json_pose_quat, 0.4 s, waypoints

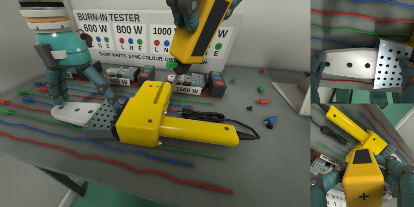R 392 5 228, -2 24 -97, -69 69 19, 35, tips 0 -25 144, 12 27 146, -12 27 146. L 373 234 63, -1 0 -100, 5 -100 0, 126, tips 0 75 146, 12 -74 147, -12 -74 146. Base. Head 14 40. Camera 191 20 243, 75 18 -64, 23 -97 0
{"right": {"position": [0.392, 0.005, 0.228], "rotation": [0.036, -0.373, 0.920, 0.118], "gripper": 0.035, "thumb": [0.000, -0.025, 0.144], "index": [0.012, 0.027, 0.146], "middle": [-0.012, 0.027, 0.146]}, "left": {"position": [0.373, 0.234, 0.063], "rotation": [0.001, 1.000, 0.026, -0.004], "gripper": 0.126, "thumb": [0.000, 0.075, 0.146], "index": [0.012, -0.074, 0.147], "middle": [-0.012, -0.074, 0.146]}, "base": [0.000, 0.000, 0.000], "head": [0.237, 0.697]}

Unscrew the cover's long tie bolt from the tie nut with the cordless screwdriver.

{"right": {"position": [0.392, 0.008, 0.224], "gripper": 0.021, "thumb": [0.000, 0.015, 0.123], "index": [0.012, -0.007, 0.132], "middle": [-0.012, -0.009, 0.131]}, "left": {"position": [0.372, 0.233, 0.064], "rotation": [0.002, 1.000, 0.031, -0.003], "thumb": [0.000, 0.079, 0.144]}, "head": [0.227, 0.696]}
